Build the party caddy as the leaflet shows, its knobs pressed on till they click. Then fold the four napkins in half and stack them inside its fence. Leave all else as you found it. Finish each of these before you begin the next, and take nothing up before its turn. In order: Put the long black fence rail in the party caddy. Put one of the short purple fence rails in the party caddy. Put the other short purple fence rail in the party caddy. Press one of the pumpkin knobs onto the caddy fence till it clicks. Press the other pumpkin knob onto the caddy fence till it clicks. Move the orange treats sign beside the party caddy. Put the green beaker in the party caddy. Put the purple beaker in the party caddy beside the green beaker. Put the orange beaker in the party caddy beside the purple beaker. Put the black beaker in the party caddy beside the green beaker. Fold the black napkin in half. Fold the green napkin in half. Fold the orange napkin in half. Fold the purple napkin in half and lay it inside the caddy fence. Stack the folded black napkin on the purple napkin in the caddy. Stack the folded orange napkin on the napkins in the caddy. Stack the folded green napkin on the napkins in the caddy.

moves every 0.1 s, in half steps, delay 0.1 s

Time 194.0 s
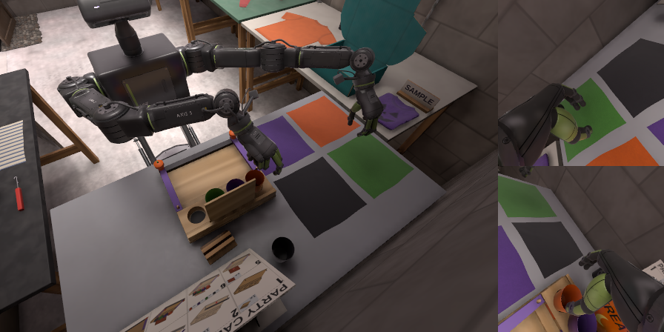C556 R512641353505600493584492446079t514500624i523594625m507593626r490540566l478539560e413607362 L597644393500600499454500589040t515481625i524426625m506425625r490459566l478461560e521611447

L496498505
hold
hold
hold
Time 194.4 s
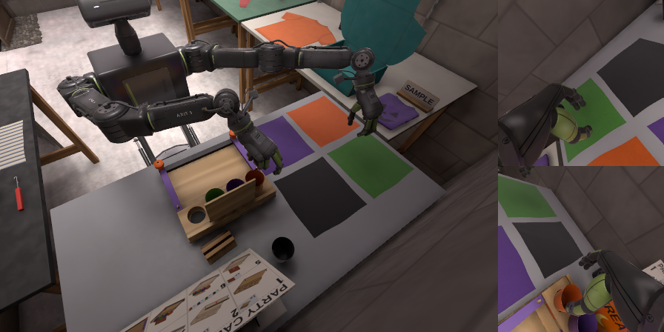C556 R512641354505600493584492446079t514500624i523594625m507593626r490540566l478539560e413607362 L597645394500600500454500589040t515481625i524426625m506425625r490459566l478461560e520610444

hold
Le495500491
R496498500
B500501500
hold
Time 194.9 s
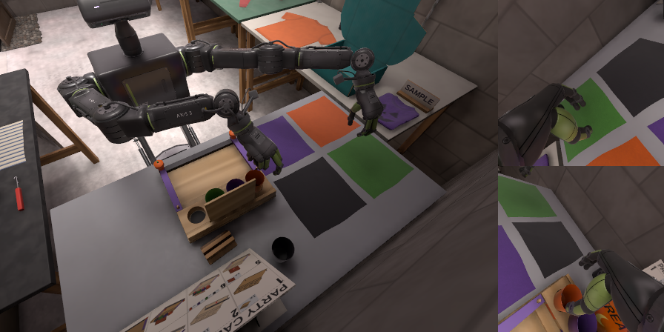C556 R512641353505600493584492446079t514500624i523594625m507593626r490540566l478539560e413607362 L597645394500600500454500589040t515481625i524426625m506425625r490459566l478461560e520609443

hold
hold
hold
L493496504e520516548
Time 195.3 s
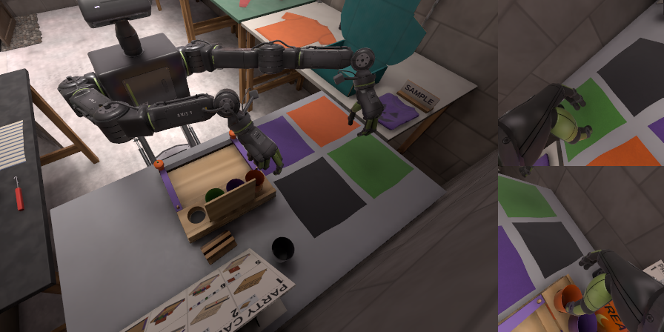C556 R512641354505600493584492446079t514500624i523594625m507593626r490540566l478539560e413607362 L597645394500600500454500589040t515481625i524426625m506425625r490459566l478461560e520609443

L486498507500498500500e535530594
L473506518500496500500e537536609
L465506523500496500500e522532594
L457504522500494500500
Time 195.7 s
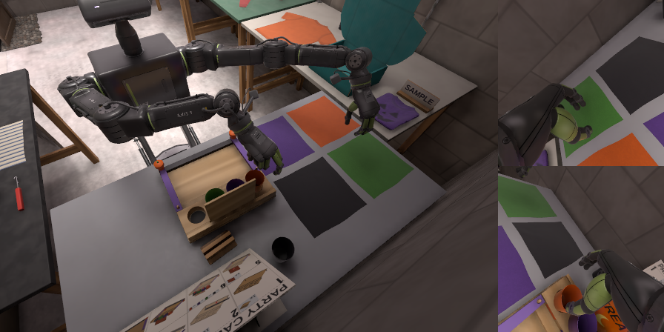C556 R512641354505600493584492446079t514500624i523594625m507593626r490540566l478539560e413607362 L594646396500600500453500588040t515481625i524426625m506425625r490459566l478461560e525614459

L453506522500494500500
L455508521500496500500
L461506520500496500500
L471502513500496500500
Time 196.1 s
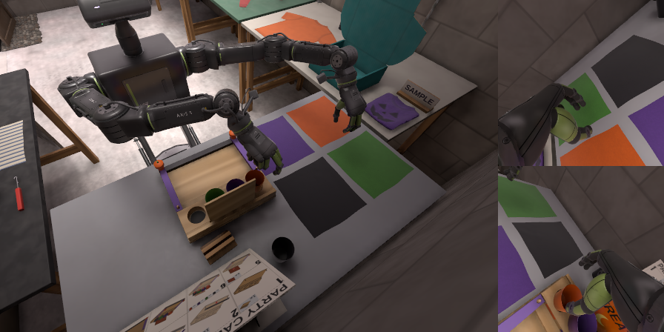C556 R512641354505600493584492446079t514500624i523594625m507593626r490540566l478539560e413607362 L586648401500600500449500586040t515481625i524426625m506425625r490459566l478461560e527619476

L482500509
L488500504
L494498501
hold
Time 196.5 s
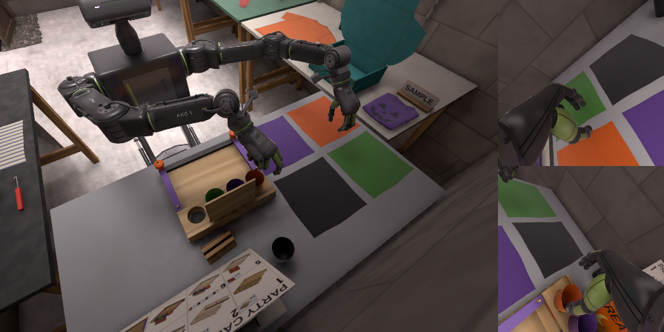C556 R512641354505600493584492446079t514500624i523594625m507593626r490540566l478539560e413607362 L583648402501600500448500585040t515481625i524426625m506425625r490459566l478461560e527620482

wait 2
L496496500
R494498501 B500501500
R493498499 L494498501 B501502500
R493498499 L494498501 B501502500
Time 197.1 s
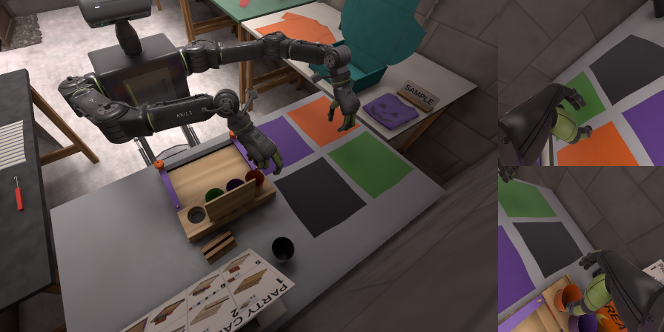C556 R512641354505600493584492446079t514500624i523594625m507593626r490540566l478539560e413607362 L582648402500600500448500585040t515481625i524426625m506425625r490459566l478461560e527620482

R491498500 L491498500 B501503500
R488498499 L488496499 B501504500
R488496499 L488496499 B502505500
R488496499 L488498499 B502505500
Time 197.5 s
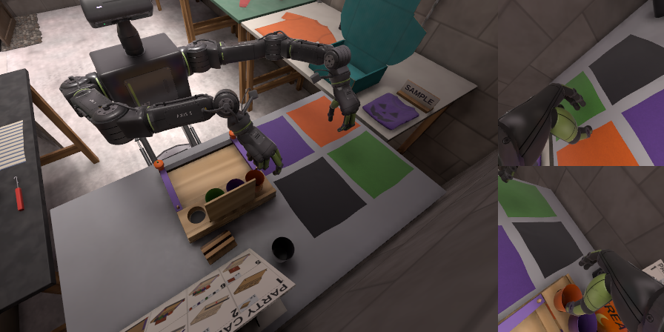C556 R512641354505600493584492446079t514500624i523594625m507593626r490540566l478539560e413607361 L582648403500600500448500585040t515481625i524426625m506425625r490459566l478461560e528620483

R486498498 L486498498 B502505500
R483498498 L483496498 B502506500
R481498498 L481494498 B503507500
R481498498 L483496498 B503508499
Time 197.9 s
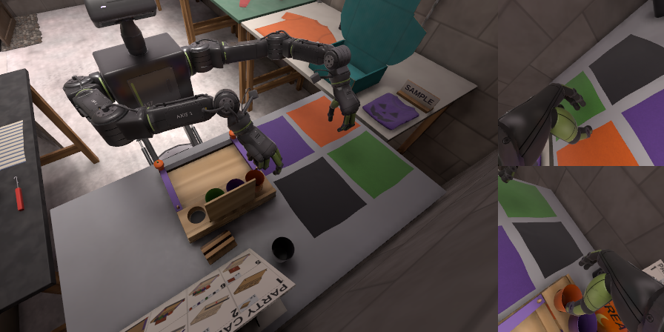C556 R512641354505600492584492446079t514500624i523594625m507593626r490540566l478539560e413607359 L582648402500600500448500585040t515481625i524426625m506425625r490459566l478461560e530620485

R483498498 L483498498 B503508499
R480498497 L480498497 B503509500
R477496499 L477496499 B504509500
R476496497 L477496499500498500500 B504510500
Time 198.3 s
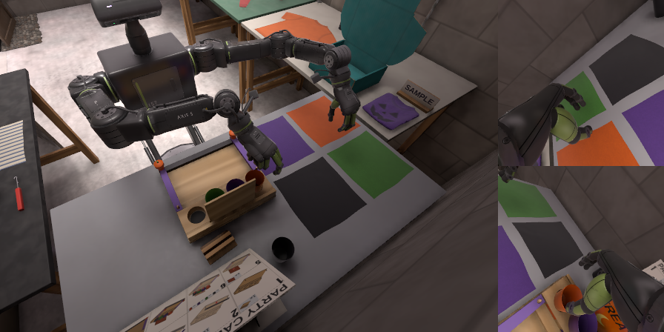C556 R512641354505600492584492446079t514500624i523594625m507593626r490540566l478539560e414607357 L583648402500600500448500585040t515481625i524426625m506425625r490459566l478461560e534620487

R478498496 L476498497 B504511500
R475498495 L475498495 B504511500
R474498498 L476498497 B504511500
R472498494 L473496496 B504512500
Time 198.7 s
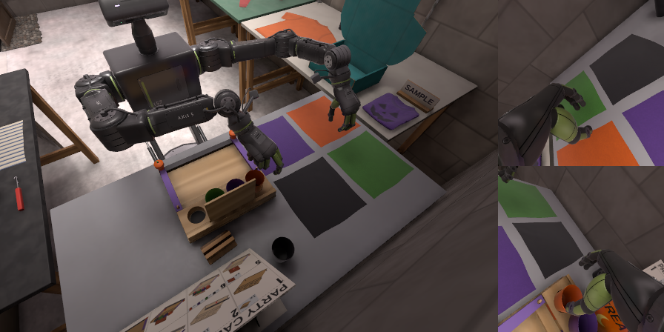C556 R512641354505600492584492446079t514500624i523594625m507593626r490540566l478539560e414607354 L583649402500600500447500585040t515481625i524426625m506425625r490459566l478461560e538621489

R471498497 L471496497 B505513499
R471498497e477494487 L471498497 B505513499
R473498496e476492488 L470498495 B505513500
R470496495 L469498496 B505514500
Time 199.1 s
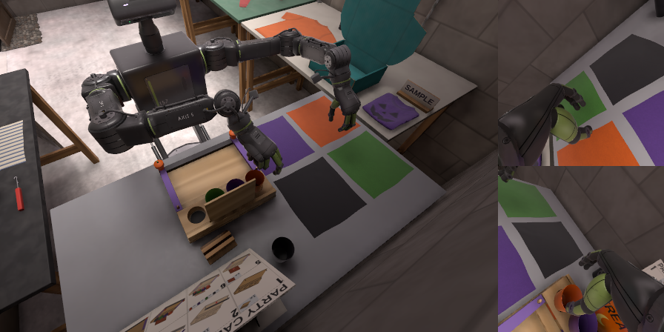C556 R512641354505600492583492446079t514500624i523594625m507593626r490540566l478539560e415606352 L583648402500600500447500585040t515481625i524426625m506425625r490459566l478461560e544621492

R468496494 L469496496 B505514500
R469498496 L469496496 B505514499
R469498496 L468496494 B505515500
R465498493 L466498495 B506515500
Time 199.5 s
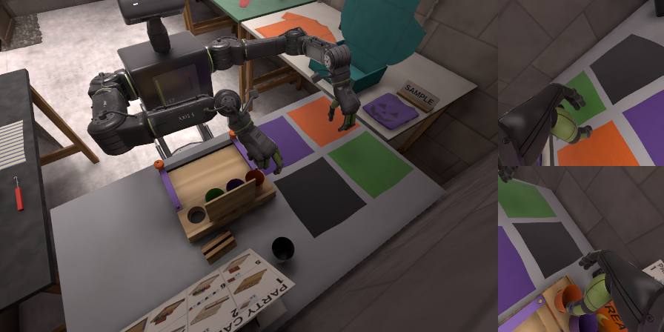C556 R512641354505600492583492445079t514500624i523594625m507593626r490540566l478539560e415606351 L583648403500600500448500585040t515481625i524426625m506425625r490459566l478461560e550621494

R466498495500498500500 L466498495 B506515500
R466498495 L466498495 B506516499
R465498493 L465496493 B506516499
R466498495 L467496497e499494503 B506516500
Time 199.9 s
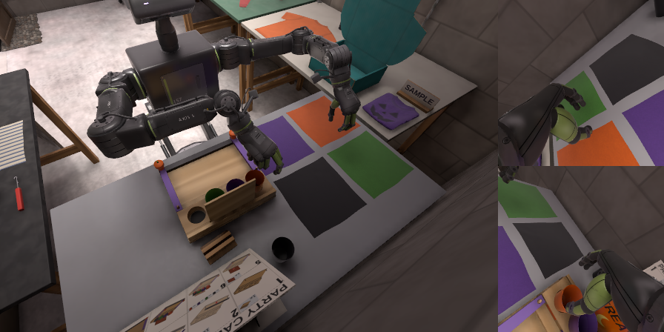C556 R512641354505600492584491446079t514500624i523594625m507593626r490540566l478539560e415606349 L583648402500600500448500585040t515481625i524426625m506425625r490459566l478461560e557621496

R466498495 L466496495e499490498 B506516500
R465498493 L463498494 B506517499
R463498494 L463498494 B506516499
R465496493e467492492 L463496494 B506516500
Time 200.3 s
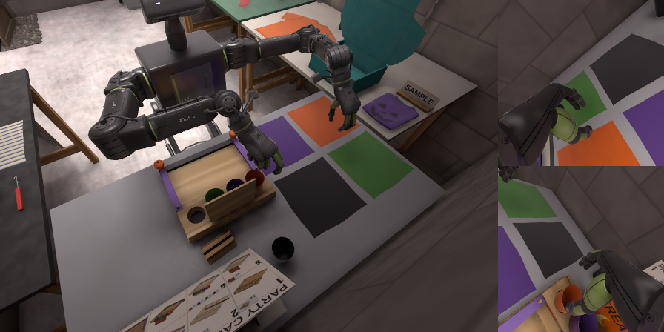C556 R512641354505600492584492446079t514500624i523594625m507593626r490540566l478539560e416607348 L583648403500600500448500585040t515481625i524426625m506425625r490459566l478461560e564620498

R463498494e469494493 L463498494 B506517500
R463498494 L463498494 B506517500
R466498495 L466500495 B506517500
R466496495 L463498494500498500500 B506516500
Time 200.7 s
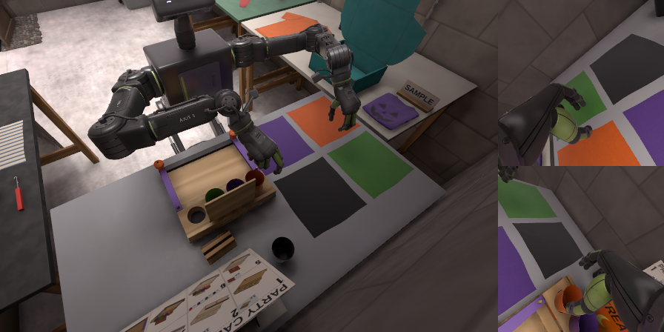C556 R513641354505600492584491446079t514500624i523594625m507593626r490540566l478539560e416606348 L583648403500600500448500585040t515481625i524426625m506425625r490459566l478461560e572619498

R463498494 L463496494 B506516499
R463498494 L465496493 B506516499
R465498493 L465496493 B506517499
R466498495 L466498495 B506516500
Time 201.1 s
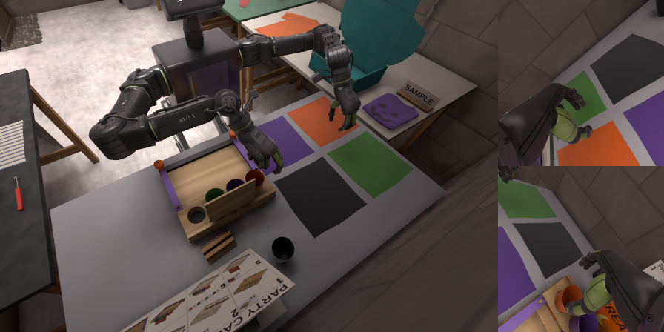C556 R512641354505600492584491446079t514500624i523594625m507593626r490540566l478539560e416607348 L583648403500600500447500585040t515481625i524426625m506425625r490459566l478461560e579619498

R466498495 L466498495 B506516500
R465498493 L464496496 B506516500
R465498493 L466496495 B506516499
R469498496 L468498494 B506515499
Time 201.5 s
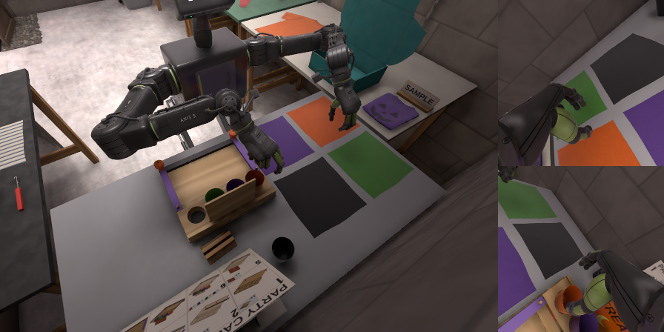C556 R513641354505600492584491446079t514500624i523594625m507593626r490540566l478539560e417608349 L583648403500600500447500585040t515481625i524426625m506425625r490459566l478461560e587618497

R469498496 L468498494 B506515500
R468498494503498501500 L468498494 B505514500
R468498494 L469498496 B505514500
R469498496500500500500e471498504 L469496496 B505514500
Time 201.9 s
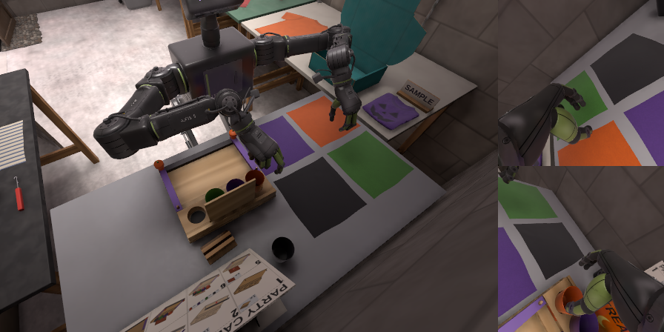C556 R513641354505600493584492446079t514500624i523594625m507593626r490540566l478539560e417609351 L583648403500600500447500585040t515481625i524426625m506425625r490459566l478461560e594618496

R471498497 L471496497 B505514500
R473498496 L471498497 B505513499
R473498496 L471498497 B505512499
R473498496 L473498496 B505512500
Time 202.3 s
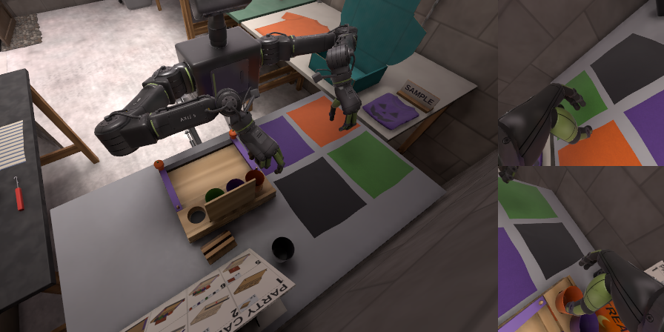C556 R513641354505600493584492446079t514500624i523594625m507593626r490540566l478539560e417610353 L583648403500600500448500585040t515481625i524426625m506425625r490459566l478461560e601617494

R473498496 L473498496 B504512500
R476498497 L476498497 B504511500
R477498499 L477496499 B504511500
R478498496 L478496496 B504510500
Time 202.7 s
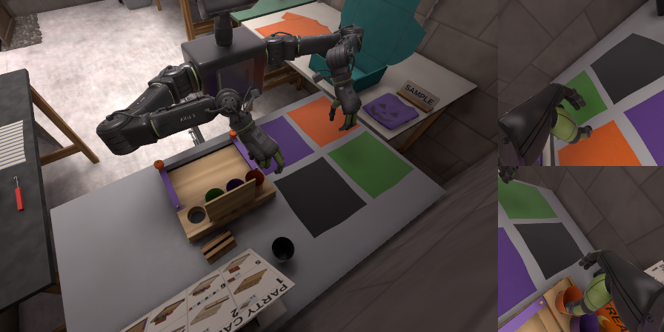C556 R513641354505600493584492446079t514500624i523594625m507593626r490540566l478539560e416611355 L584648403500600500447500585040t515481625i524426625m506425625r490459566l478461560e606616491

R480498497 L480498497 B504510499
R480498497 L481498498 B503509499
R480498497 L481498498e497490486 B503508500
R482496500 L481498498e497490486 B503508500
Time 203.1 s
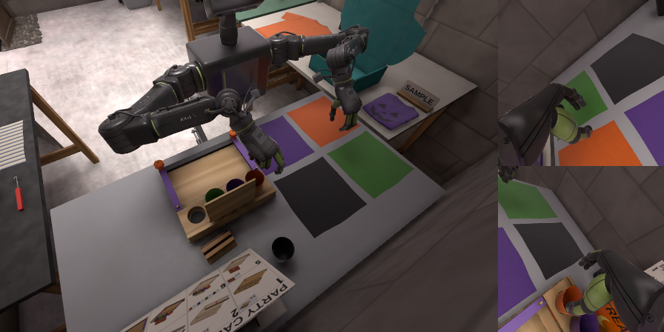C556 R513641354505600493584492446079t514500624i523594625m507593626r490540566l478539560e417612357 L584648403500600500448500585040t515481625i524426625m506425625r490459566l478461560e610616489

R484498499 L483498498e497494486 B503507500
R486498498 L486498498e499498489 B502507500
R486498498 L487498500e496494488 B502506500
R487498500 L487496500 B502505500
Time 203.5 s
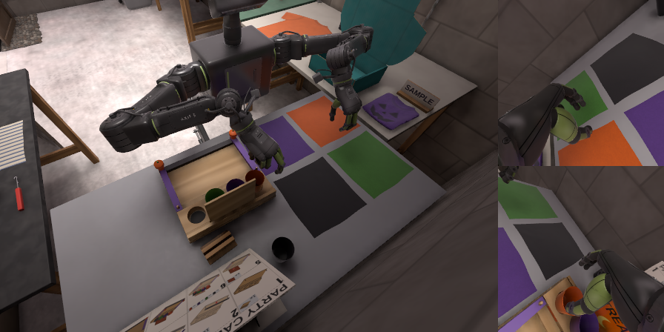C556 R513641354505600493584492446079t514500624i523594625m507593626r490540566l478539560e417612358 L584648403500600500448500585040t515481625i524426625m506425625r490459566l478461560e613614488

R491498500 L489498501500498500500 B502504500
R490498498 L491498500 B501504500
R493498499 L493498499 B501503500
R494498501 L494498501 B501503500
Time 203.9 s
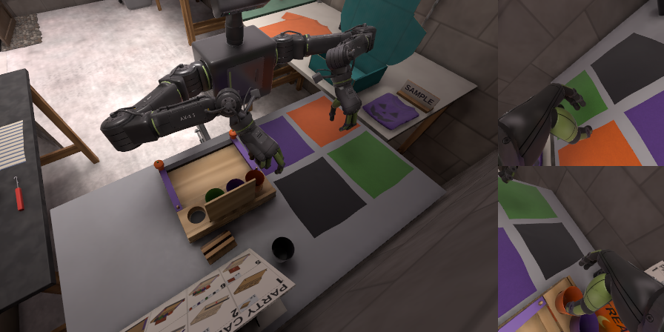C556 R513641354505600493584492446079t514500624i523594625m507593626r490540566l478539560e417613359 L584648403500600500447500585040t515481625i524426625m506425625r490459566l478461560e615613486

R494498501 L496498500
hold
L498498501
hold
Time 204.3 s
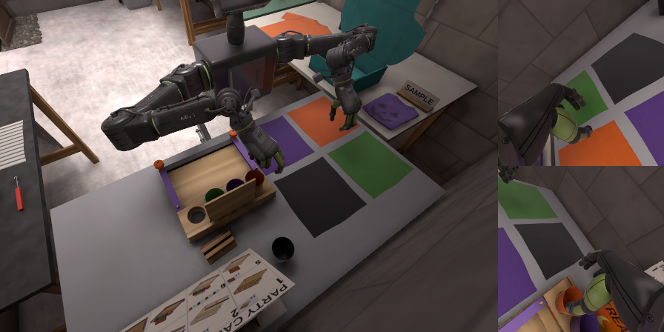C556 R513641354505600493584492446079t514500624i523594625m507593626r490540566l478539560e416613360 L584648403500600500447500585040t515481625i524426625m506425625r490459566l478461560e616613486

hold
hold
R503498494
R509498486
R515498472
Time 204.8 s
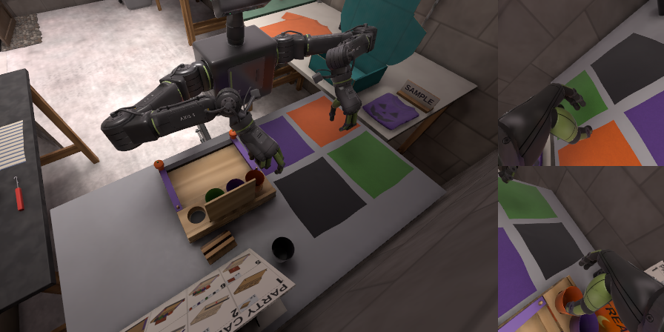C556 R513641354505600493584492446079t514500624i523594625m507593626r490540566l478539560e417613360 L584648403500600500447500585040t515481625i524426625m506425625r490459566l478461560e616613486

R522496459
R530496446
R538496438
R540496430
